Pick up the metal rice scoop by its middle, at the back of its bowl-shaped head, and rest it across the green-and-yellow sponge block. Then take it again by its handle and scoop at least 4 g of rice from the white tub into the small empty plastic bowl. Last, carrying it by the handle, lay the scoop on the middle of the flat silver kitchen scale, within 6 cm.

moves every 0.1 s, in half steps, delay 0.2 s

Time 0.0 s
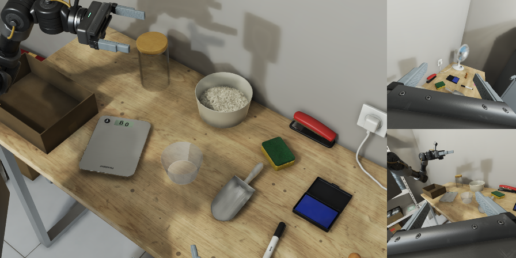C549 R484737375480507598598496520110e458751260 L466699502597507476476507403110e364744519

hold
L515508495499498502500
L538520489498492506500
L567534482498488511500
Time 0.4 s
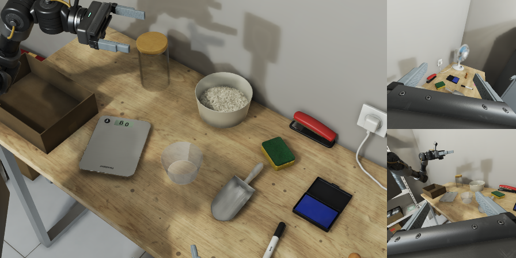C549 R484737375480507598598496520110e459751260 L467699502597507476476507403110e364744519

L589544477498484513496
L599548474497482515500
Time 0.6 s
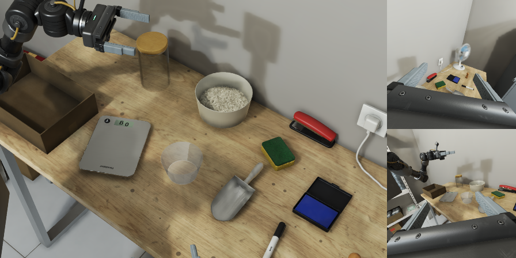C549 R484736375480507598598496520110e459751260 L473702500597510480480505402110e367742521

L596548475496480514500
L590546476497480512500
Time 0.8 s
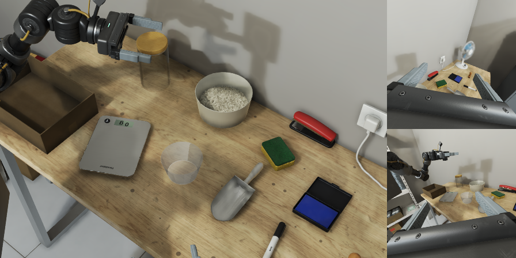C549 R484737375480507598598496520110e459751260 L483707497598515486485504401106e371737524

L582546477497482512500e573448517
L577544481496482514496e592482503
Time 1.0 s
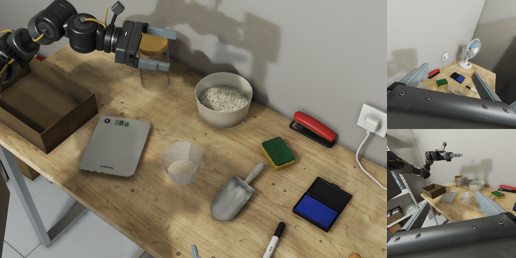C549 R484737375480507598598496520110e459751260 L489711496598518491490502401106e374734525

L578548480496480517500e628524477
L586554471497476519500e655536458
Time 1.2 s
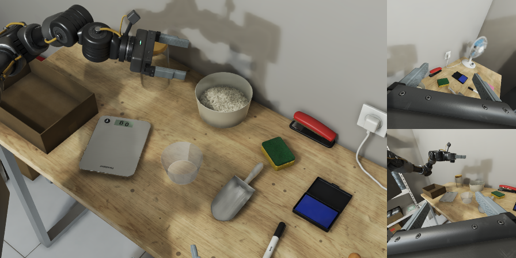C549 R484737375480507598598496520110e459751260 L497715493597523496496501400102e381728527

L587556462495472523500
L580556459493468524500e658478449
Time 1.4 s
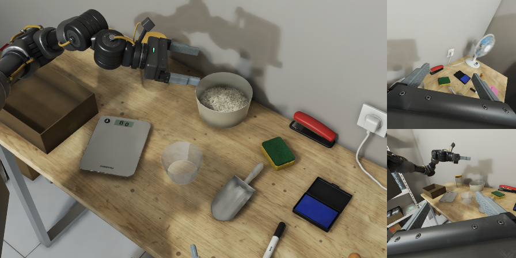C549 R484736375480507598598496520110e459751260 L505720492596528503503499400102e392730526

L562546464495470523500e635452455
L540534472497476519497e606434462
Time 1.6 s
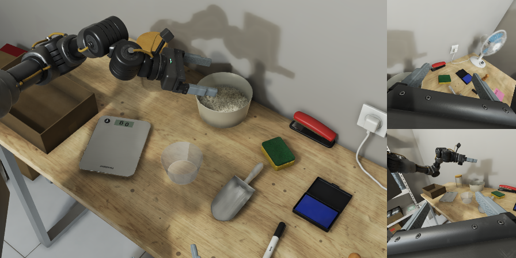C549 R484737375480507598598496520110e459751260 L516727487592538514516497401102e415731518

L527526477499480516500e581414479
L522526481497482515500e563388484
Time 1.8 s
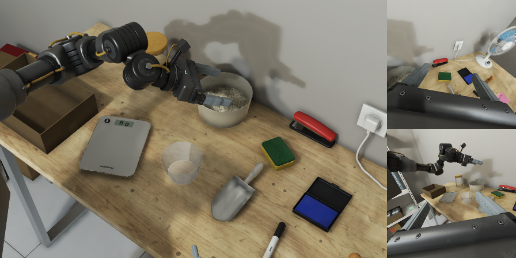C549 R484737375480507598598496520110e459751260 L520730484588543520523497403102e422729516

L519526482497482515500e558368485
L515526481496482517500e556368473
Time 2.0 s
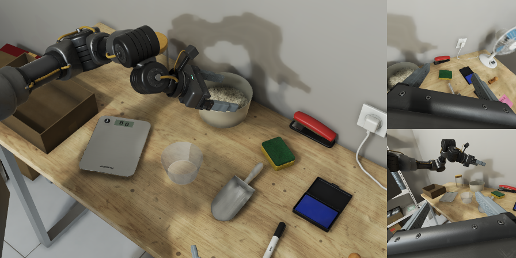C549 R484737375480507598598496520110e458751260 L523733482584548526531498405099e433715513

L512524482496482517500e554380459
L512528479495480518500e557390442
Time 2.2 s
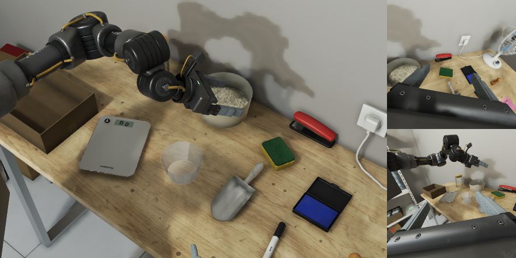C549 R484737375480507598598496520110e458751260 L524735480581551530535499406099e436709512

L514534476496474521500e570398416
L519536472495470523497e576410396
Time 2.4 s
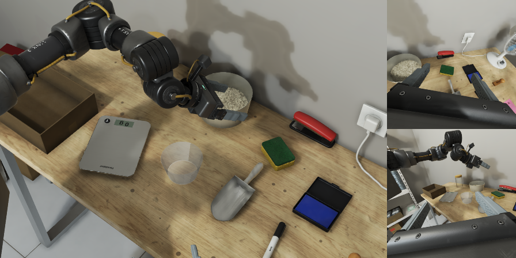C549 R484737375480507598598496520110e458750260 L526738478576556534541500409099e441697508

L519538467495466526500e573432385
L519540464494466527500e567456384
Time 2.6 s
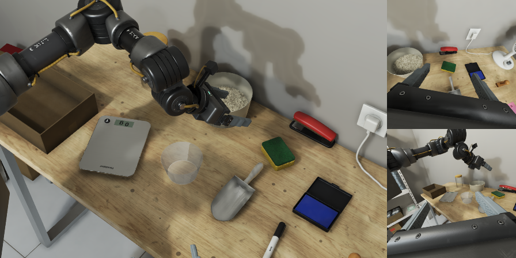C549 R484736375480507598598496520110e459751260 L528742475566563541551502414099e451682496

L517538463494466527500e560476384
L516538465495468526500e553492387
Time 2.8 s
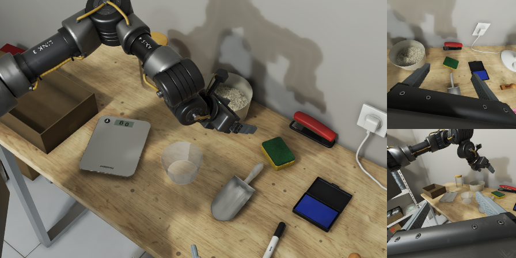C549 R484737375480507598598496520110e459751260 L530746472555569547561505421096e458677484

L516538465495468526500e548504383
L515534467495472523500e541512391
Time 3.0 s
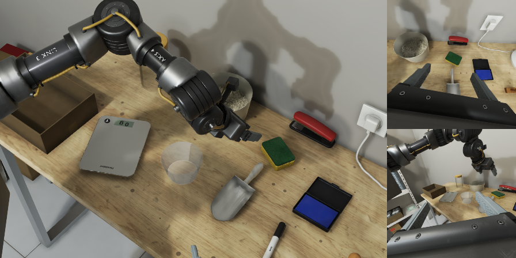C549 R484737375480507598598496520110e459751260 L531749469543574551569510428096e463676473

L513526473495478518500e528516411
L508516481497484512500e517516437
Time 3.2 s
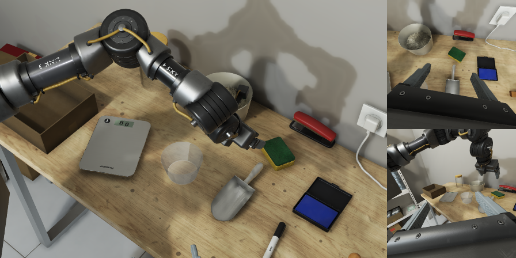C549 R484737375480507598598496520110e459751260 L533753465531578554575514435096e467677462

Le508508469
L498502499
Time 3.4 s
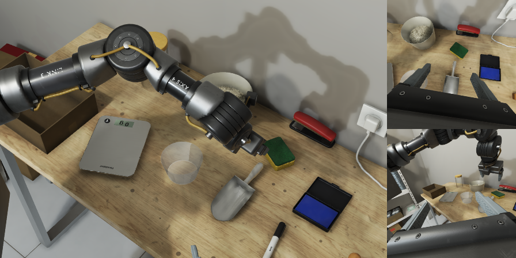C549 R484737375480507598598496520110e459751260 L534755463525580554577517439096e469678457

hold
hold
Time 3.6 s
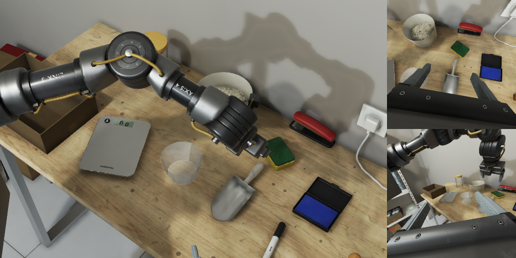C549 R484737375480507598598496520110e459751260 L534755463523581554578518440096e470679453

hold
R500504500e500506500 L501504498e499504502
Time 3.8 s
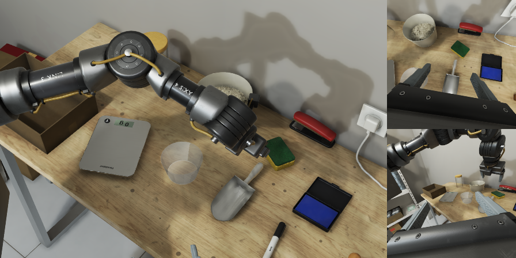C549 R484737375480507598598496520110e458751260 L534755463523581554578518440096e470679453

R500516500e500516500 L500516500e500516500
R499530502e500532500 L499530502e500530500
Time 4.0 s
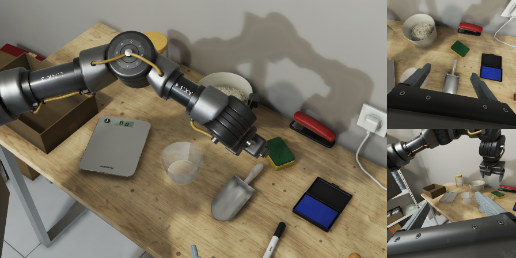C549 R484737375480507598598496520110e458751260 L534755463523581554578518440096e470679453

R500544500e500542500 L501544503e500542500
R500554500e497550501 L502554501e502550501
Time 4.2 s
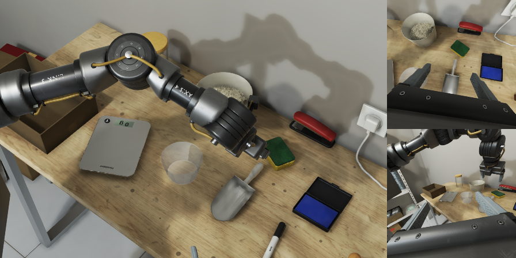C549 R484739375480507598598496520110e458752260 L534757463523581554578518440096e470680453

R501556498e496548499 L501556498e502552501
R500546500e498544499 L499546497e500544500
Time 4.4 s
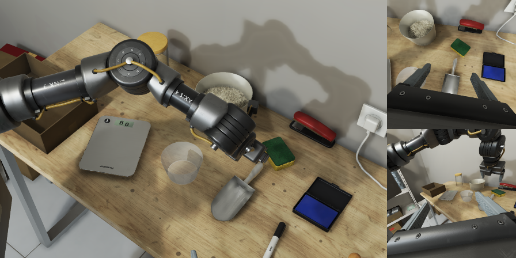C549 R484743375480507598598496520110e458756260 L534762463523581554578518440096e470684453

R500542500e501542498 L498540499e500542500
R497542501e503544499 L499540502e499542502
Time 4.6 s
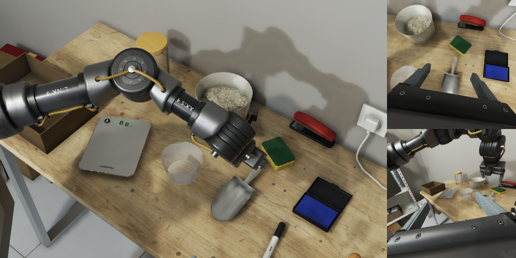C549 R484749375480507598598496520110e458761260 L534768463523581554578518440096e470690453

R500544500e500546500 L499544502e499546502
R500544500e500546500 L502546501e499544502
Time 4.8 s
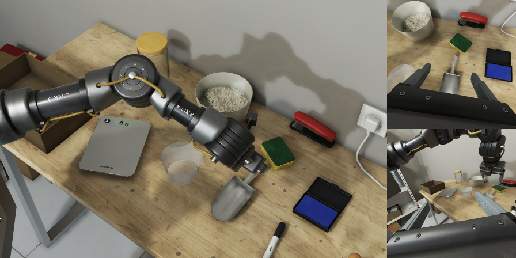C549 R484753375480507598598496520110e458765260 L534772462523581554578518440096e470694453

R500544500e500544500 L500544500e500544500
R500546500e500544500 L500544500e500544500
